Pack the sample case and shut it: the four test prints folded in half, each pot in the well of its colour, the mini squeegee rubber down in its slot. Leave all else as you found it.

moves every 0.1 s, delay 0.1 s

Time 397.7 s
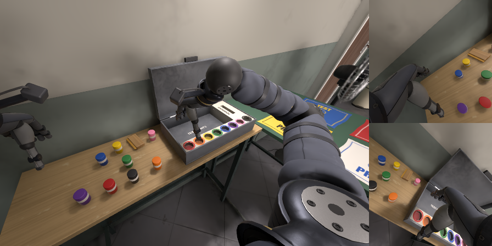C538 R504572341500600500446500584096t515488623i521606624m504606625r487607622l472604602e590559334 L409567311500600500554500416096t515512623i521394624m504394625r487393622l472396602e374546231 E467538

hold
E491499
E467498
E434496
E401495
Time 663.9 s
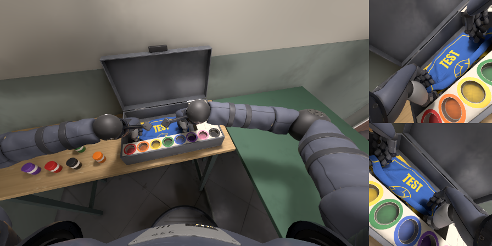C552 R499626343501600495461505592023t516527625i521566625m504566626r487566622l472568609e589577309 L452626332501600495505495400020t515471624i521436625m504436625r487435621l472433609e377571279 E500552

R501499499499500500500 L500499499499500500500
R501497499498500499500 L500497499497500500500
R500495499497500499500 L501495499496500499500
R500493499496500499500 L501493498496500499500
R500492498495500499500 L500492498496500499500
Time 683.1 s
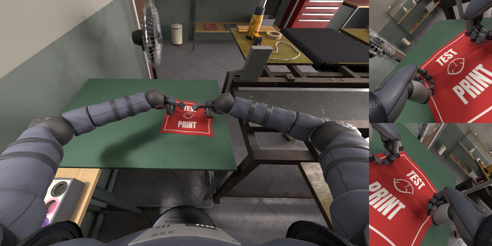C552 R532635368500600500492500600000t517550617i521558623m504559623r487562622l472587609e603579301 L485635373500600501473501404008t518449615i521442622m504411625r488421622l472412609e409579306 E500552

Rt498487507i500501502m500500503r500494500l500496500 Lt501493498i499510498m500513499r500508500l500501500
Rt499498502i500499501m500497501r500494500l500495500 Lt501492497i499511497m500510499r500507500l500499500
R500501501500500500500i500498501m500496501r500494499 L500500501500500500500t501490496i500512496m500509499r500506500
R500501500t499502500i500497500m500495500r500494500l500496500 Lt502489495i500513495r500504500l500497499
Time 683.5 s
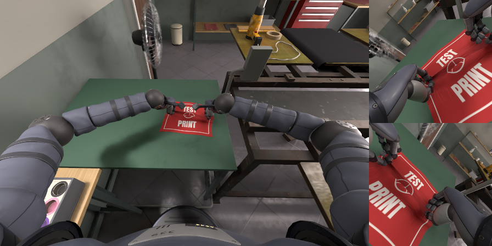C552 R532635368500600501492499600005t516538624i521558625m504559625r487555622l472581609e603579301 L485635373500600501473501404001t516448616i520442623m504422624r487430621l472413610e409579306 E500552

Rt499502500i500496500m500495500r500494500l500496500 L500500500t502489495i500514495m500506500r500504500
Rt500503500i500495500m500494499r500495500l500496500 Lt502488495i499515495m500504500r500503500
Ri500496500m500499499r500495500l500496500 Lt502488494i499516494r500503500
Rt500503500i500495500l500496500 Lt499518508i500497502m500499502r500501500
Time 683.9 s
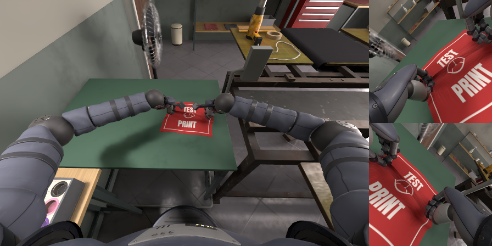C552 R532634368500600501491499600000t515540624i521553625m504555626r487549622l472576609e603579300 L485635373500600501473501404000t516447617i521442624m504428624r488434621l473414610e409579306 E500552

Rt500503500i500495499l500496500 Lt499514507i500502501m500502502r500505500l500500499
Rt500504500i500494498l500496500 L500501500m500503501l500500499
Rt500505500l500495500 Lt499503502i500504500m500505500r500505500
Ri500496499l500495500 Lt500499501i500505500m500505500r500505500
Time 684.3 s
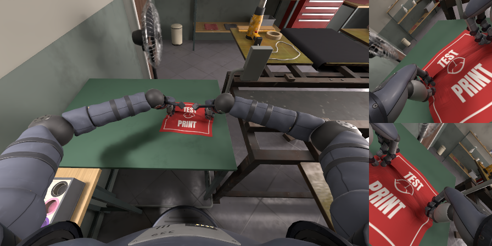C552 R532634368500600501492499600000t515542625i521551626m504556625r487547622l472572609e603579301 L485634373500600501473501404009t515460624i521444625m504429625r488438621l473417611e409579306 E500552

Rt501505500l500495500 Li500505500m500505500r500505500l499497498
Rt502514494i498491497m500496499r500501500l500488500 Lt500498501i500506500m500505500r500505500l499493498
Rt504528486i497482492m500491497l500481500 Lt500495500i499506499m500506500r500505500l499492498
Rt505539479i497477489m501488495 Li499506499m500506500r500505500
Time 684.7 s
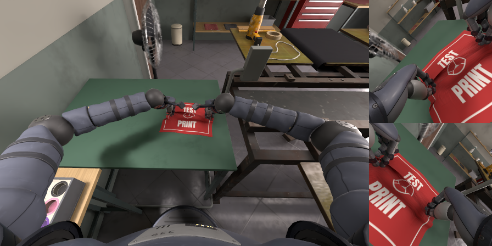C552 R532635368500600501492499600000t514546624i521551626m504553624r487547622l471559610e603579301 L485634373501600501473501404003t515459625i522448626m504434626r488444622l473414610e409579306 E500552

Lt500495499m500506499r500505500
Rt507533482r500499500 Lt500494499m500507499r500505500
Lm500507499r500505500
Lm500506500r500505500
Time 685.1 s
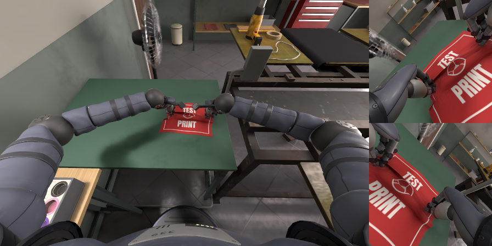C552 R532635368500600501492499600000t513551623i522550626m504554625r487547622l472549609e603579301 L485634373501600501473501404000t515458626i521449626m504439626r488450622l472410609e409579306 E500552

Lm500504500r500503500
Lt502480493i499509496m500505497r500499500
Lt504467485i498516493m500509495r500499500l500501500
Lt506459478i498521490m501511494
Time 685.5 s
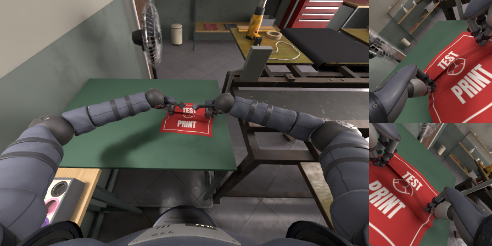C552 R532635368500600501492499600000t513551623i522550626m504554625r487547622l472549609e603579301 L485634373500600501473501404000t513454625i522449626m504440626r488452622l472410609e409579306 E500552

Ll500502501
Lt507467481i496518491l500502501
hold
Ll501501500
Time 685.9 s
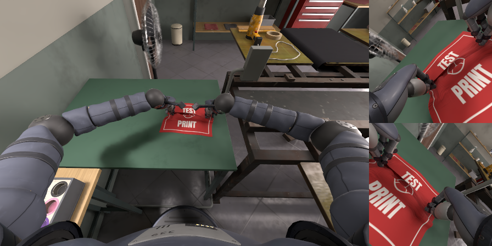C552 R532635368500600501492499600000t513551623i522550626m504554625r487547622l472549609e603579301 L485634373500600501473501404000t512448623i521452625m504438625r488452622l472412610e409579306 E500552

Ll501499500
hold
hold
hold
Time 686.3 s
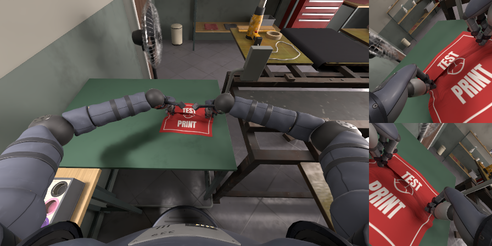C552 R532635368500600501492499600000t513551623i522550626m504554625r487547622l472549609e603579301 L485634373500600501473501404000t513448623i521452625m504438625r488452622l473412610e409579306 E500552

hold
hold
Ll500501500
hold
hold
Ll500501500
hold
hold
Ll500501500
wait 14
R500500500 L499501499
R500498500 L499499499
R500496499 L499497499
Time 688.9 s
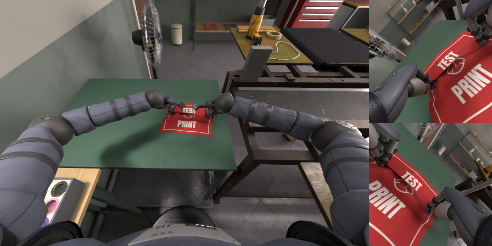C552 R532634368500600501492500600000t513551623i522550626m504554625r487547622l472549609e603579300 L485634373500600501473501404000t512448623i521452625m504438625r488452622l473415610e409579306 E500552

R500493499499500500500t507530483m500490495r500501500 L499494499499500500500t507470482r500499500l500501500
R500491499t505517491i498489495m500497497r499507501l499506501 L499491499t505483491i499508496m501507497r499493501l500503500
R500490500t503490501i500508500m500510500r499518501l498515501 L499489499499499500500t503511501i500489501m500496499r499484501l499504500
R500489500t503477502i501520501m500516501r500525500l499522500 L500489500t503527502i500479501m500488500r499473502l500506500
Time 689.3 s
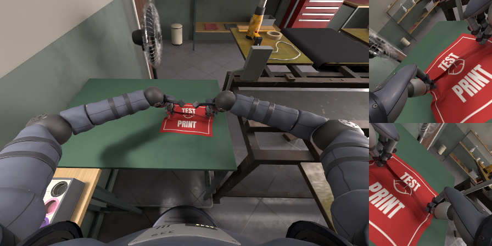C552 R532631367500600500492500600000t512550623i522552626m504556625r487554623l471555610e604577301 L484631372500600500474500404000t512449622i522450625m504437625r487445622l472418610e408577306 E500552

R500489500t503474502i501520500m500514500r500521500l501521499 L501489500t503533502i500477501m500488500r500482501l500506500
R500491500t501476501i499516499m500512500r501510499 L501491500i500483500m500490500r501492498
R500493500i499508499r501505499l502507499 L500492500t500513500i499491500m500497500r501497498
R500494500i499504500 L500494500t500503500
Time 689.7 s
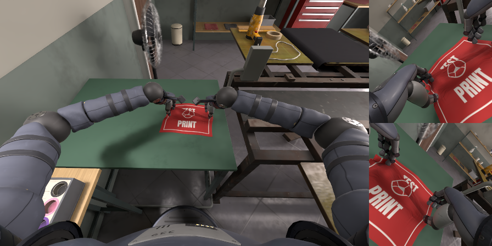C552 R532627367500600500492500600035t515522624i521572625m504573625r487573622l472576609e604576301 L484627372500600500474500403039t515480624i522428625m504425625r487428622l472423610e408576307 E500552

R500496500 L500496500
hold
R499499499
hold
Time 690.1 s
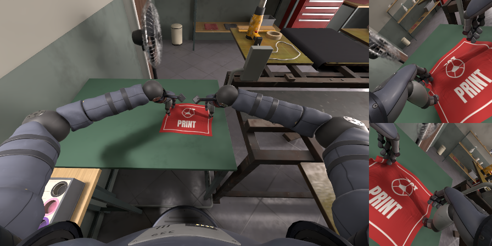C552 R532626367500600500492500600039t515520624i521574626m504574625r488575622l473577609e604575301 L484626372500600499474500403040t515481625i521426626m504425625r488425622l472423610e408575307 E500552

hold
R500501500t500497500i500502500m500502500r500502500l500502500
R500502499500501500500
R499504498500502500500
R499505498500502500500
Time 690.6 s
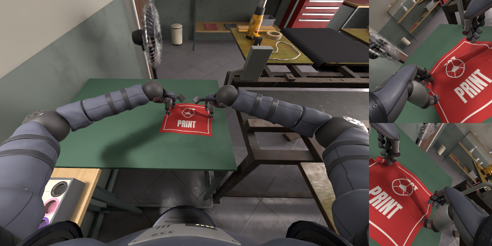C552 R532627367500600500493500600043t515518624i521576626m504576625r488577622l473578609e604576301 L484626372500600500474500403040t515481625i521426626m504425625r488425622l472423610e408575307 E500552

R499506498500503500500
R499508498500503500500
R499509498500502500500
R500508499
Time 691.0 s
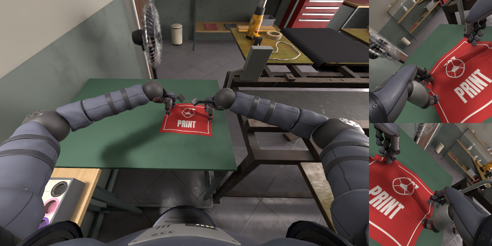C552 R532630366500600500496500600043t515517624i521576626m504576625r488577622l473578609e603578301 L484626372500600500474500403040t515481625i521426626m504425625r488425622l472423610e408575307 E500552

R500508500
R500508500
R500507499
R500506499
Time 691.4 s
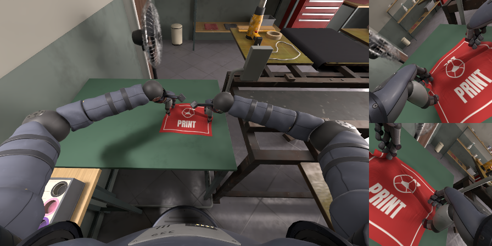C552 R532633366500600500497500600043t515517624i521576626m504576625r488577622l473578609e603579301 L484626372500600500474500403040t515481625i521426626m504425625r488425622l472423610e408575307 E500552

R500505500
hold
R500502500
Rt501501500 Li500500499
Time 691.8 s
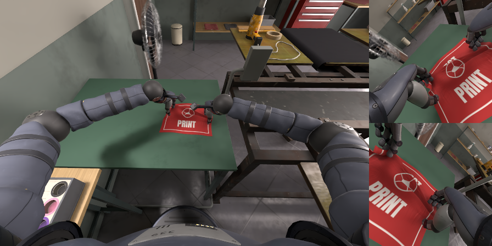C552 R532635366500600500497500600043t514517624i521575626m504576625r488577622l473578609e603580301 L484626372500600500474500403040t515481625i521426626m504425625r488425622l472423610e408575307 E500552

hold
Ri500501500
hold
Rt501505501i500496500m500497501r500496500l500495500
Rt501505500i500495500m500496500r500495500 Li500500501
Ri500495500m500495500r500495500l500495500
R500502500t500506500i500494500m500494500r500495500l500495500
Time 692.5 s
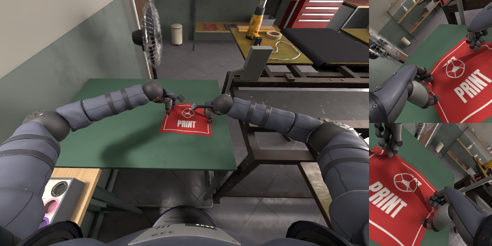C552 R532634366500600500497500600040t515518625i521572626m504574625r488573622l472574609e603580301 L484626372500600500474500403040t515481625i521426625m504425625r488425622l472423610e408575307 E500552

Ri500494500m500495500r500495500l500495500
Rt500506500i500494500m500495500r500495500l500495500
Rt501508500i500494500m500494500r500495500l500495500
Rt501508499i500494500m500495500r500495500l500495500
